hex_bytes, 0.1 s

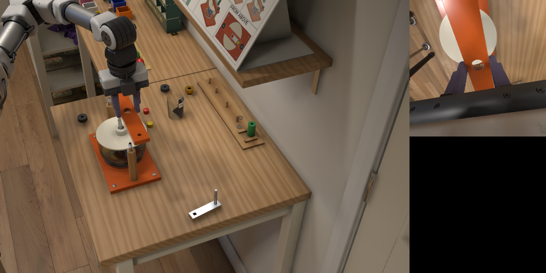R -184 839 1029, 0 100 0, 92 -1 39, 40. Base. Camera 1028, 1 67 74, 100 -2 0

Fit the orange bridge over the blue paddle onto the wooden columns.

8547BE81480D7EC805BB0800800800
